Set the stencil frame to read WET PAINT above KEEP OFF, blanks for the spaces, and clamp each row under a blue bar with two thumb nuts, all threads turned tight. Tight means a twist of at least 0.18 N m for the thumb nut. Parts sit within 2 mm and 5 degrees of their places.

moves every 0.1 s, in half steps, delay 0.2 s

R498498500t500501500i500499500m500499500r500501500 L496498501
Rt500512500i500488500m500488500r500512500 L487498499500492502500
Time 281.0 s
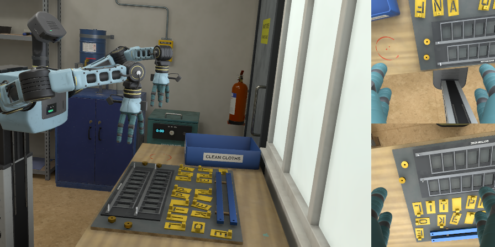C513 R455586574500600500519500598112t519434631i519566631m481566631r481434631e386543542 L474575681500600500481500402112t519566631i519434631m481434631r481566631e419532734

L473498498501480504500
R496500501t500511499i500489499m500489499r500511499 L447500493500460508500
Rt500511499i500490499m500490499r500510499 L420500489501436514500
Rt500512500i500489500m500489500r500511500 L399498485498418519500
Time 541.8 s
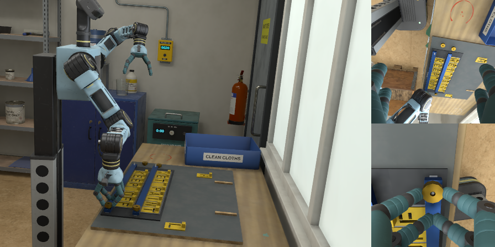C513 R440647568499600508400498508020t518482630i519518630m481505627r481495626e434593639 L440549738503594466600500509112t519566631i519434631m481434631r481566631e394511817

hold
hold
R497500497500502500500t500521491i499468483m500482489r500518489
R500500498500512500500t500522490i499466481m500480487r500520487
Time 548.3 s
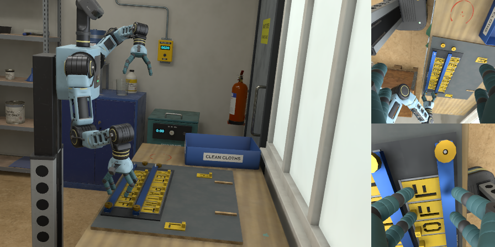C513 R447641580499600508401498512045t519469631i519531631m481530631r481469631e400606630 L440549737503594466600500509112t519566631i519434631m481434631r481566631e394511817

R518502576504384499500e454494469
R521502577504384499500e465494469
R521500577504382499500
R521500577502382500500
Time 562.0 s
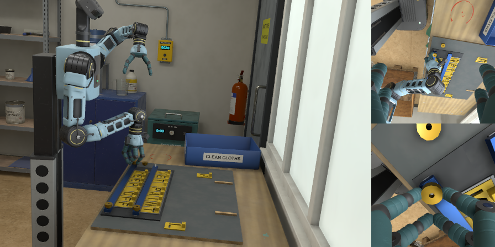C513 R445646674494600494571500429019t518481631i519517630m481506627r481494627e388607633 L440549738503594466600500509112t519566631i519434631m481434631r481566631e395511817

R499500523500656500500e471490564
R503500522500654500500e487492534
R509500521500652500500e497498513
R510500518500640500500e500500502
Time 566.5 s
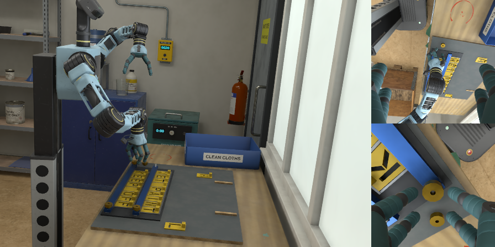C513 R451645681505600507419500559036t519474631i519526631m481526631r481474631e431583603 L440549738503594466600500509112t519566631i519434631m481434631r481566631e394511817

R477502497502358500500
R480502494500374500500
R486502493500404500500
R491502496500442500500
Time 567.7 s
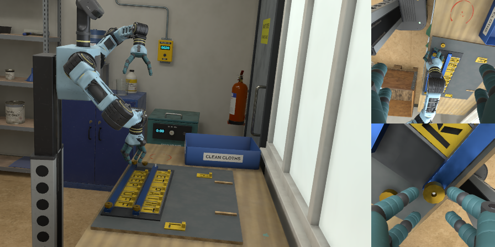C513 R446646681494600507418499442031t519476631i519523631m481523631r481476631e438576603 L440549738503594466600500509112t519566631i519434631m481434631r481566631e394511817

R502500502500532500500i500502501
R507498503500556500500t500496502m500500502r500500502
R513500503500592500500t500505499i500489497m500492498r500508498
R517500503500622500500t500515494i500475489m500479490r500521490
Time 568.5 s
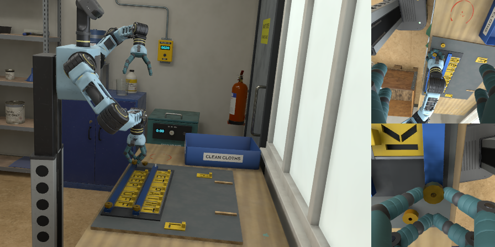C513 R449646681500600509402499518020t519483630i519518631m481505626r481495626e434580603 L440548737503594466600500509112t519566631i519434631m481434631r481566631e394511817

R515498483500658498500t500517493i500470485m500485492r500515492
R510498479500658500500i500471486r500515492
R505498476500658500500t499516494i500472487m500486493r500514493
R501498475500658498500i500473487m500487493r500513493
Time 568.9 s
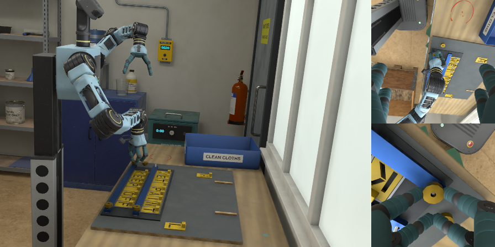C513 R452646679507600505451499587020t519482630i519518631m481505627r481494627e428585603 L440548737503594466600500509112t519566631i519434631m481434631r481566631e394511817

R495498477500658498500t499515494i500474488m500488493
R491498477500660498500t500515495i500474489m500488494r500512494
R486498481500660500500i500475489m500489494
R482498483500660500500r500511494
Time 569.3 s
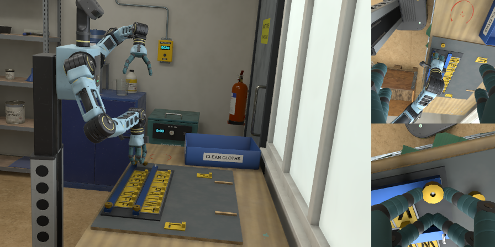C513 R452646675508600498536499593020t518482630i519518631m481505627r481494627e422591605 L440548738503594466600500509112t519566631i519434631m481434631r481566631e394511817

R479500486500658500500t500515495i500477490m500490495r500510495
R476500493500658500500t500514495i500478491
R475500497500658498500i500479491m500491496r500509496
R474500504498658500500t500514495m500492496
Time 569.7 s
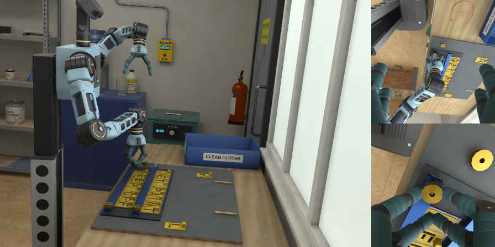C513 R450646673503600493595499530020t519481631i519517631m481505627r481494627e413597609 L440549738503594466600500509112t519566631i519434631m481434631r481566631e394511817

R475500507498658500500t500513495i500480492r500508496
R478500513498658500500
R481500516500658500500m500492496e430524576
R486500521500658498500t500513496i500480492e432518582
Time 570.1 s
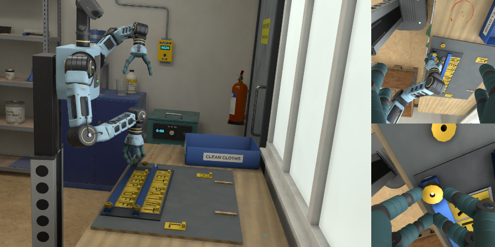C513 R446646673496600493584500446020t519481631i519518631m481506627r481494627e402603618 L440548737503594466600500509112t519566631i519434631m481434631r481566631e394511817

R491500522500658498500e435512588
R497500523498656500500e438504593
R501500522500642500500e445498587
R504500518500622500500e455494577
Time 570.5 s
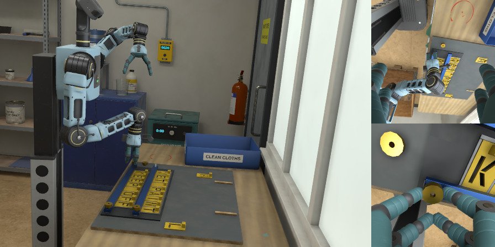C513 R444646676492600498511499401020t518481631i519518631m481506627r481494627e390607630 L440549738503594466600500509112t519566631i519434631m481434631r481566631e394511817

R503500512500582500500t500511496i500480492m500493497r500507497
Ri500481492m500494497r500506497
hold
hold
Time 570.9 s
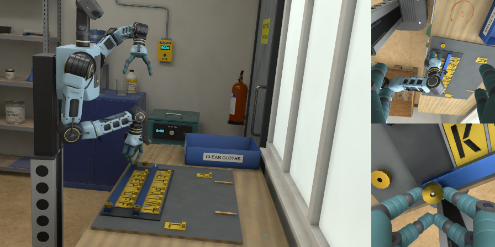C513 R444646679491600504450499414020t518482631i519518631m481506627r481494627e382606643 L440549738503594466600500509112t519566631i519434631m481434631r481566631e395511817

hold
hold
R498498500500494500500t500505499i500490497m500497499r500503499
R498498498500488500500t500499500i500499500m500499500r500501500
R498498498500488500500t500498500i500502500m500502500r500498500
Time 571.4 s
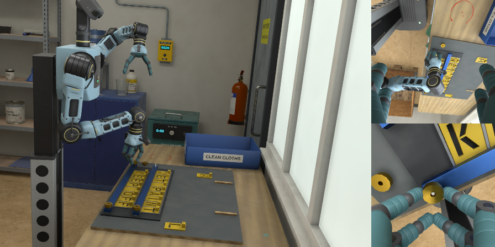C513 R444646679492600504447499415020t518482630i519518631m481506627r481494627e381606644 L440549738503594466600500509112t519566631i519434631m481434631r481566631e394511817

R498500498500488498500t500496500i500504500m500504500r500496500
R497498497500474498500t500492500i500507499m500513501r500487501
R496496491500450500500t500495500i500507499m500515502r500486502
R495496485500414500500i500503499m500513502r500487502
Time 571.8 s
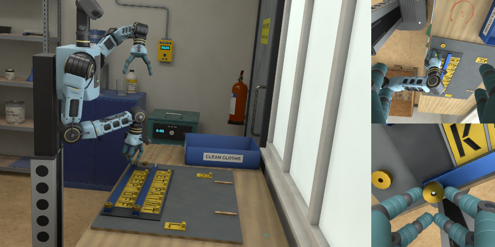C513 R444646679492600503452499412026t518479631i519522632m481508628r481492628e382606643 L440549738503594466600500509112t519566631i519434631m481434631r481566631e394511817

R496496480500384500500m500508502r500492502e550502426
R497498478500364500500i500499500m500505501r500495501e559498414
R501498475500356502500m500503501r500497501e567492410
R505500474500352502500
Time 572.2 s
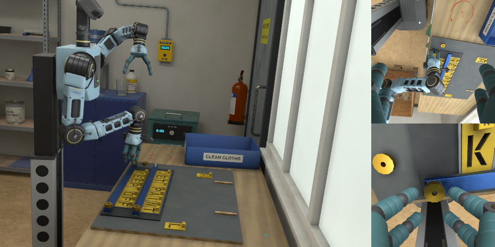C513 R444646678492600500489499401036t518474631i519527631m481523630r481477630e386607637 L440549738503594466600500509112t519566631i519434631m481434631r481566631e394511817

R509500478500352502500
R514500481500350502500
R517498484500352502500r500499500
R520498490500350502500
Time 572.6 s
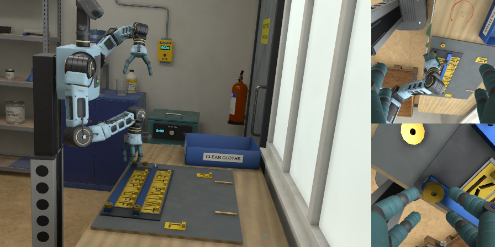C513 R445646674495600493565498424035t518474631i519526631m481525631r481475631e397605623 L440549738503594466600500509112t519566631i519434631m481434631r481566631e394511817

R521500493500352502500
R522500499500352502500
R521500504500352502500
R518498508500350500500
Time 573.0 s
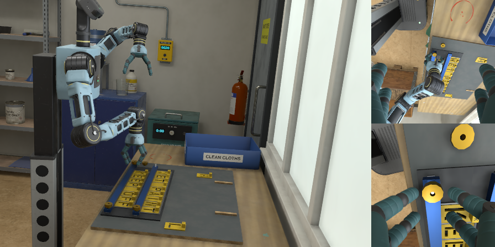C513 R448645673501600491600499498035t518474631i519526631m481525631r481474631e408600613 L440549738503594466600500509112t519566631i519434631m481434631r481566631e394511817

R517498511502350500500
R514498515502350500500
R508500519500350502500
R504500520500352502500
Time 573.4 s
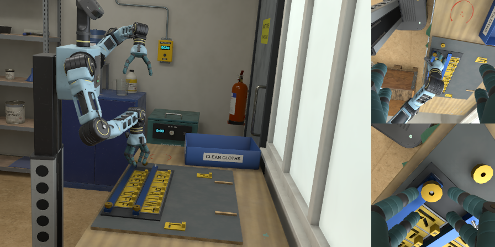C513 R452645674508600494569499573035t518474631i519526631m481525631r481474631e417594607 L440549738503594466600500509112t519566631i519434631m481434631r481566631e394511817

R500500520500352500500
R496498521500352500500
R490498521500350500500
R485498517500350500500
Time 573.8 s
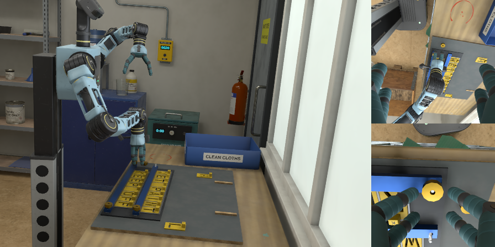C513 R453646677509600502492499600035t518474631i519526631m481525631r481474631e424588604 L440549738503594466600500509112t519566631i519434631m481434631r481566631e394511817

R481500514500350500500
R480500510500350500500
R477500507500350502500
R476498503500350502500
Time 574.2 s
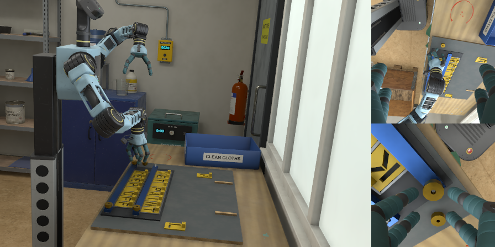C513 R451646681505600508421499561035t518474631i519526631m481525631r481474631e430583603 L440549738503594466600500509112t519566631i519434631m481434631r481566631e394511817

R475498499500350502500
R476500493500350500500
R479502488500352500500
R483504485500366500500
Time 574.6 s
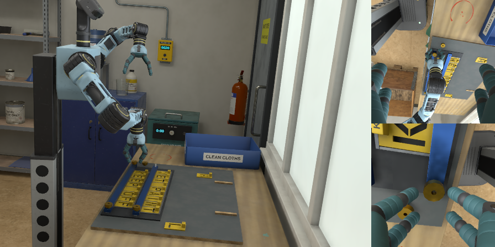C513 R448646682497600508402499482035t518474631i519526631m481525631r481474631e436578603 L440549738503594466600500509112t519566631i519434631m481434631r481566631e394511817

R487504486500386500500
R492502490500424500500
R494500493500458500500
hold
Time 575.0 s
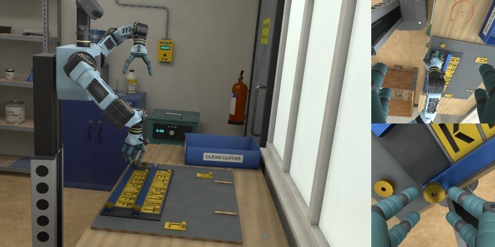C513 R445646680493600504442499419035t518474631i519526631m481525631r481474631e440574604 L440549738503594466600500509112t519566631i519434631m481434631r481566631e394511817

R498500498
hold
hold
R498500500500508500500t500510500i500489500m500490500r500511500
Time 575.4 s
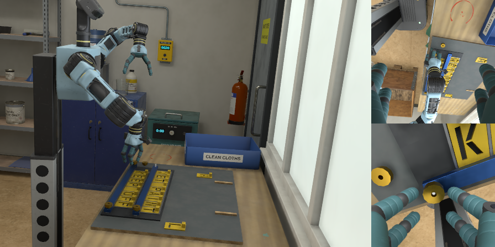C513 R444646679492600503458499409035t518474631i519526631m481525631r481474631e441573604 L440549738503594466600500509112t519566631i519434631m481434631r481566631e394511817

R498498500500512500500t500505499i500492498m500491498r500509498
R498498500500514500500t500503500i500497500m500496500r500503500
R500498502500514500500t500504500i500501500m500496500r500504500
R501500504500532500500t500503501
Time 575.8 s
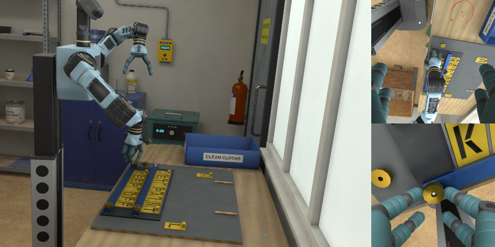C513 R444646679492600503454499411024t518480630i519520631m481518630r481481630e440573604 L440549738503594466600500509112t519566631i519434631m481434631r481566631e394511817

R504500507500554500500t500501500
R508500509500590500500t500506497i500487496m500490496r500510496
R514500509500618500500t500515494i500474490m500478490r500521490
R516500507500638500500t500519492i500468485m500474486r500526486
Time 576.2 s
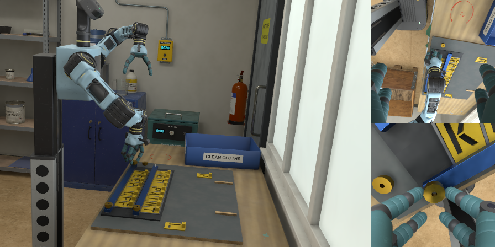C513 R445646680492600504437499422024t518482631i519522631m481516631r481484631e440574604 L440549738503594466600500509112t519566631i519434631m481434631r481566631e394511817

R519500504500646498500t500517492i500470486m500483490r500517490
R521500502500648498500t500518493i500471487m500485492r500515493
R520498498502648498500t500516493i500474488m500487493r500513493
R519498492502650500500t501515494i500475489m500488494r500512494
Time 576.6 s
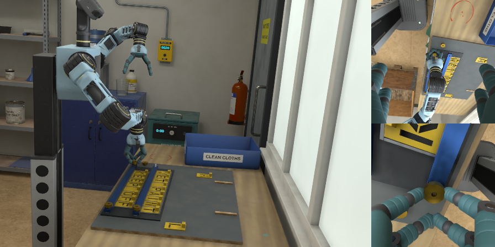C513 R448646682497600508401499486020t518483630i519519631m481505626r481494626e436578603 L440549738503594466600500509112t519566631i519434631m481434631r481566631e394511817

R518498488502650500500t501515495i500476490m500489495r500511495
R515500484500650500500t500514495i500477490m500490495r500510495
R510500481500650500500i500477491
R506500480500650500500t500513496i500479492m500491496r500509496
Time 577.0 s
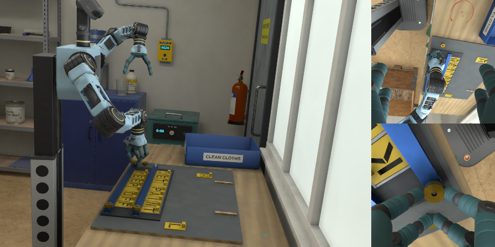C513 R451646681504600508423498564020t519483630i519519631m481505627r481494627e431583603 L440549737503594466600500509112t519566631i519434631m481434631r481566631e394511817

R502500479500650498500m500492496r500508496
R497500478500650498500t500512496i500480493r500507497
R493500479500650500500i500482493m500494497r500506497
R490500480500650500500t500511496i500483494r500505498e461534519
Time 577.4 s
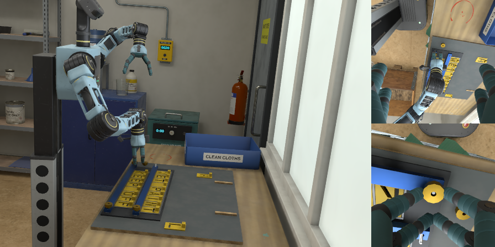C513 R453646677509600502495499600020t518482631i519519631m481506627r481494627e425588603 L440548737503594466600500509112t519566631i519434631m481434631r481566631e394511817

R486500483500650500500i500484494m500495498r500504498
R483500485500650500500i500485494m500496498
R479500490500650498500t501510496r500504498
R478500494498650498500i500486495
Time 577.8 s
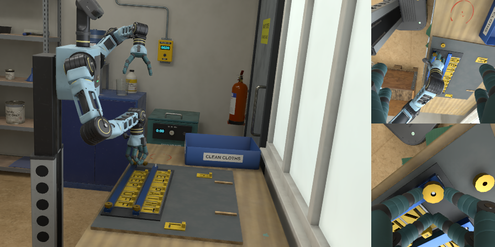C513 R451646674507600495571499570020t518482631i519519631m481506627r481493627e418594606 L440549737503594466600500509112t519566631i519434631m481434631r481566631e394511817

R477500499498650500500
R476500503500650500500t500513496i499484494m500494497r500506497
R477500509500650500500t500514495i499483493m500493496r500507496
R478500513500650498500i500482493m500492496
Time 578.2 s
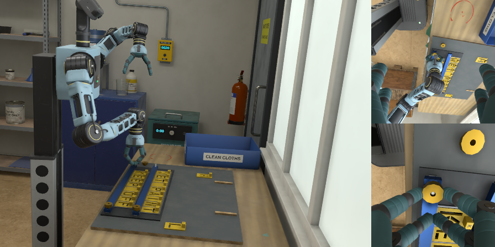C513 R448646672500600491600499495020t519482631i519518631m481506627r481493627e409600612 L440548737503594466600500509112t519566631i519434631m481434631r481566631e394511817

R483500516498650498500r500507497e435524569
R486498519498650500500e436520573
R490500521500650500500
R494500522500648500500
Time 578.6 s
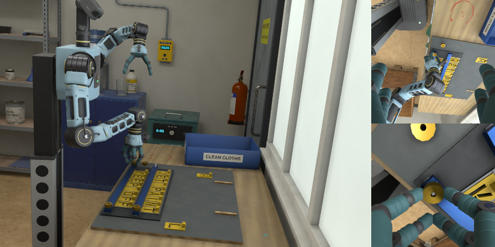C513 R445647674494600494563499422020t518482630i519518631m481506627r481494627e398605621 L440548738503594466600500509112t519566631i519434631m481434631r481566631e394511817

R499500523500646498500t500512496m500494497r500506497
R502500520500634498500
R504500518500614500500i499483493e458494570
R503500512500576500500
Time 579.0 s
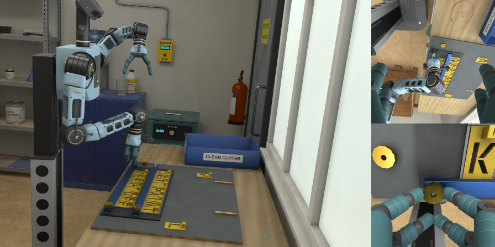C513 R444647678491600501485499401020t518483630i519519631m481506627r481494627e387607635 L440549738503594466600500509112t519566631i519434631m481434631r481566631e395511817

hold
R500498502500516500500
R498498500t501510497i499483494m500495498r500505498
hold
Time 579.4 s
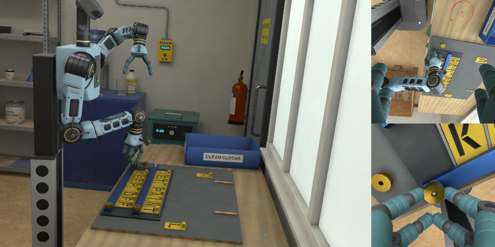C513 R444647680492600504446499416020t518483630i519519631m481506627r481494627e382606644 L441549738503594466600500509112t519566631i519434631m481434631r481566631e394511817

hold
R498500498500494498500t500505499i500491498m500497499r500502499
R498500498500488498500t499500500i500499500m500500499r500500499
R498498498500488500500t499498500i500502500m500502500r500498500
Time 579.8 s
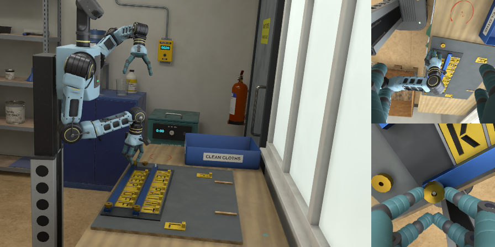C513 R444646680492600504445499416020t519483631i519519631m481506627r481493627e382606644 L440549738503594466600500509112t519566631i519434631m481434631r481566631e394511817

R497498497500488500500t500496499i500504499m500504500r500496500
R497498495500474500500t500491500i500507500m500513502r500488502
R496498491500450500500i500507500m500515503r500486503
R495496487500418500500t500496501i500502500m500513503r500487503
